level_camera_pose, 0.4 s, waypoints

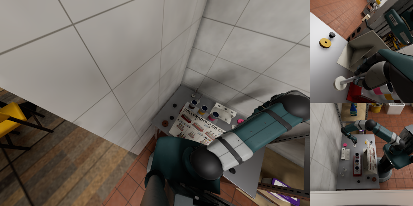R 635 719 252, -6 99 9, -79 1 -62, 3, tips 15 37 124, 24 56 125, 6 56 126. Base. Camera 931, 0 86 51, 100 0 0
R659680313494599509421501438003t500500500i500500500m500500500 B500500500

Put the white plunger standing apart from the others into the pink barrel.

R643662320492599507429500430000t500509497i499495499m500495498
